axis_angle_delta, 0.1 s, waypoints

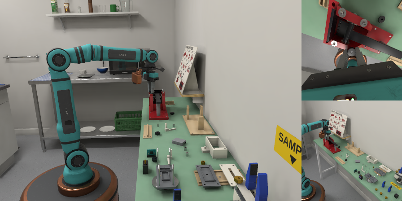R 491 290 144, 0 0 -100, 72 -70 0, 23. Camera 761 -1204 490, -17 95 -26, 98 17 -3

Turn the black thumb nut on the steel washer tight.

position: 0.0 -0.1 0.1; rotation: -0.19 -0.15 -0.97 0.3; gripper: 0.0
